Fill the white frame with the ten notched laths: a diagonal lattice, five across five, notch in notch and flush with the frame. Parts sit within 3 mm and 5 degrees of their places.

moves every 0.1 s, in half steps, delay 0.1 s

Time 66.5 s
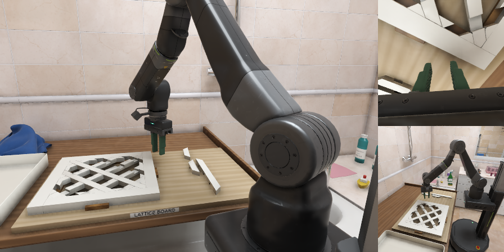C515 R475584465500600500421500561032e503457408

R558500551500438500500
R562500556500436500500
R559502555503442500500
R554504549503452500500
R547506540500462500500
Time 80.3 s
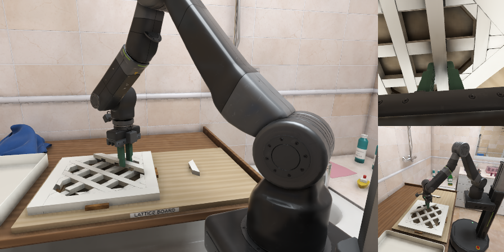C515 R446587443500600500552500585021e486460395

R504504502
R504510505
R501508502
R499504496
R503502495
R506502495
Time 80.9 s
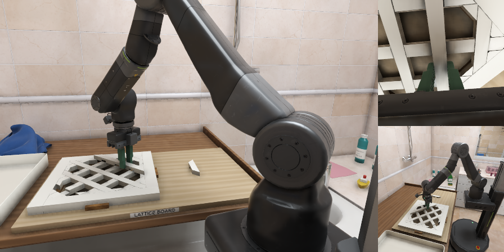C515 R446590443500600500552500585021e486461396

R506502498
R506504501
R503508500500500500500
R502512499
R502510499
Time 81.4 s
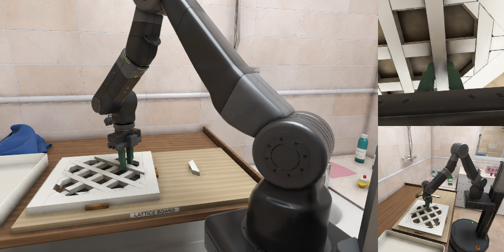C515 R447591443500600500552500585021e485462397

R500508500
hold
R502500499
hold
hold
R502500499501500502511
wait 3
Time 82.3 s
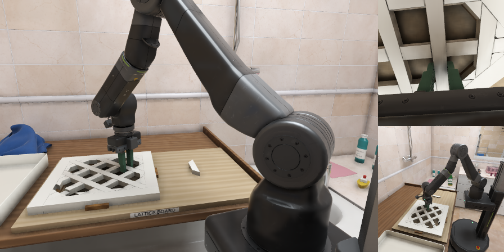C515 R446593443500600500552500585021e484463397

hold
hold
R507484499500502500500
R516460500500504500500
R543452506500514500500
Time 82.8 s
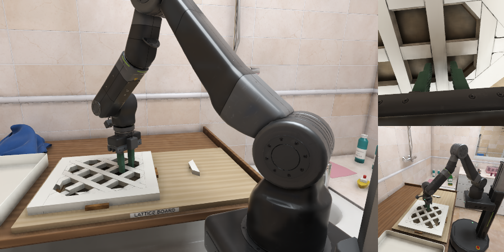C515 R447591443500600500553500585032e486460396

R587462513500530500500
R616478518500544500500
R625490519500552500500
R626496517500556500500
R626498517500556500500
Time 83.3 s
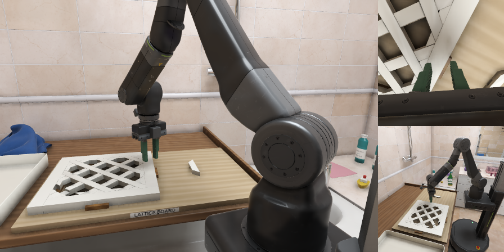C515 R474584448500600500580500560032e503451399

R615500516500550500500
R598504514502538499500
R577508510500526497500
R556510507499518498500
R538512503500510500500
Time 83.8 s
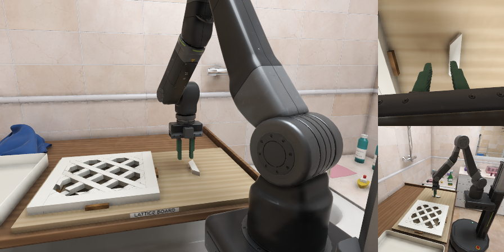C515 R501585452500600500597500526032e514449404

R522516503502506499500
R510514500
hold
hold
R502498499
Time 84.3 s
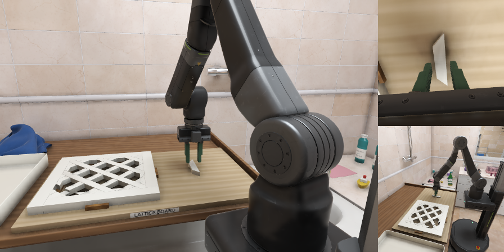C515 R505588453500600500598500522032e515450406

hold
R500506500
R499518498
R499522496
R500516497
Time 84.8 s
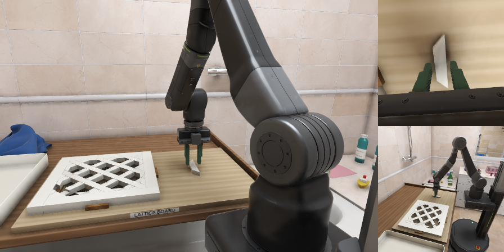C515 R505592452500600500598500522032e513452408

R502506499
R502502499
hold
hold
R502498499500500500468
hold
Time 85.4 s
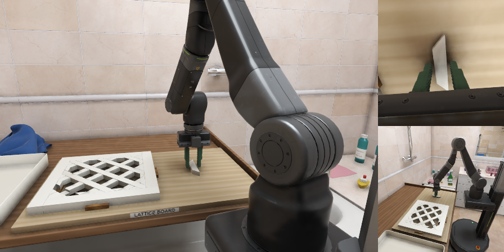C515 R505593452500600500598500522032e513453409

hold
hold
hold
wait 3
R499472498
R492448493
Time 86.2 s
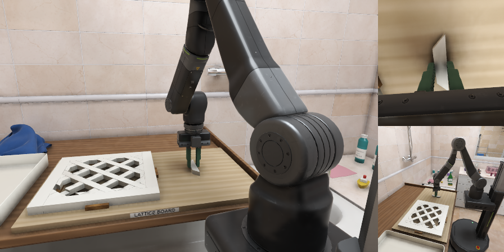C515 R505592452500600500598500522021e514451407

R459450474500492500500
R422466457500484500500
R401480449500480500500
R397492444498476501500
R396498442498474501500
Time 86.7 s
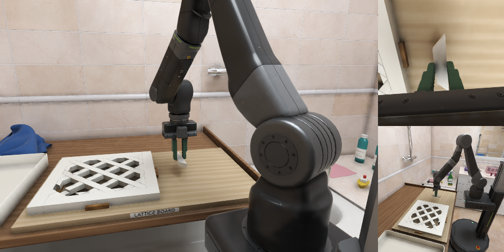C515 R487582443501600500594499534021e507447394

R396498442498472501500
R396498442500470503500
R396500442500468503500
R396500442498468501500
R397500444500468500500
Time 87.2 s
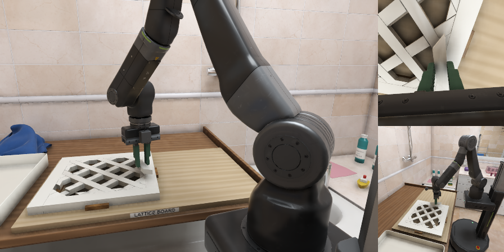C515 R457582427500600500581500559021e493450384

R397498444501468502500
R397498444500470503500
R400498444498474501500
R405500448498476501500
R418502455498482501500
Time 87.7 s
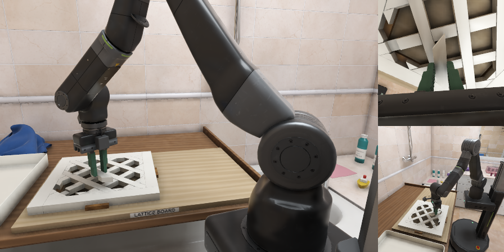C515 R428582412500600500561500579021e480457375

R436502464498486501500
R450504473501490502500
R464506480501494502500
R479510486
R489510493
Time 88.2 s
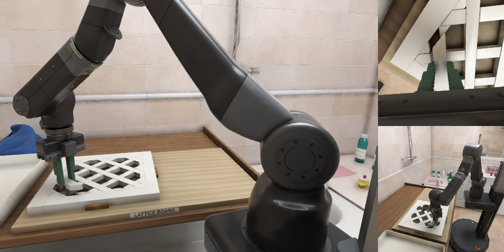C515 R413584403500600500553500585021e473462371

R495508497
R500502497500498500500
hold
hold
R503498500
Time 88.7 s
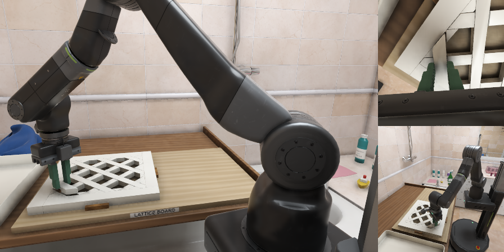C515 R412585403500600500552500585021e472463371

hold
R503498500
R504498502
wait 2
R502498499
hold
R502502499
R502508499
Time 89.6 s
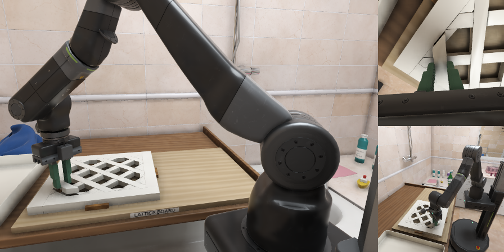C515 R412585403500600500552500585021e472463371

R502508499
R504506502
R502504503
R500504503
R498504501
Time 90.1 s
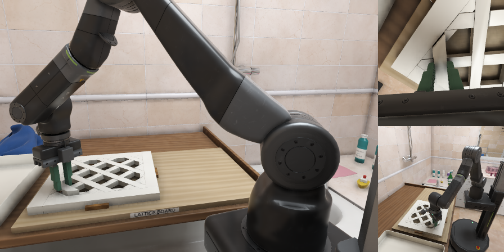C515 R412587403500600500552500585021e471464371

R500504500
R500504497
R503506498
R504506499
hold
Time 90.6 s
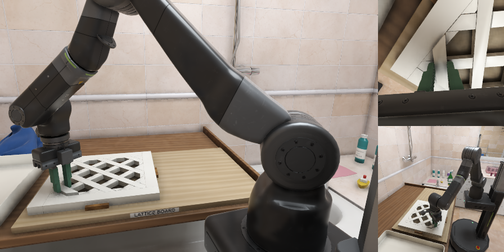C515 R411589403500600500552500585021e470465371

R503500500
hold
hold
R502498499500500500511
hold
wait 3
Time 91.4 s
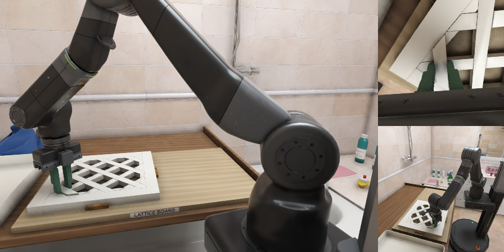C515 R412590403500600500552500585032e470466372

hold
R502494499
R500488497
R497488490
R489496476
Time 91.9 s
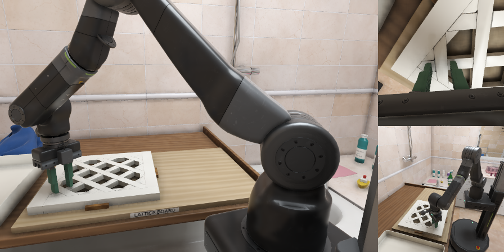C515 R411588402500600500552500585032e470465371

R487506474
R494512487
R500494500
R501458502
R508422504500500500540
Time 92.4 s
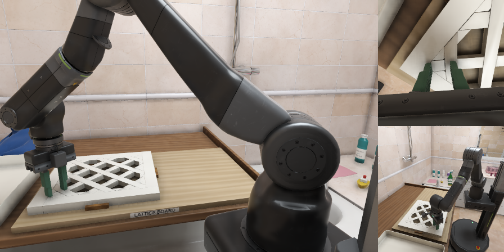C515 R409586399500600500552500585032e471464369

R519396508499500498540
R534384514498500497540
R550386521496500495540
R564394529495500494540
R575402537495500491540
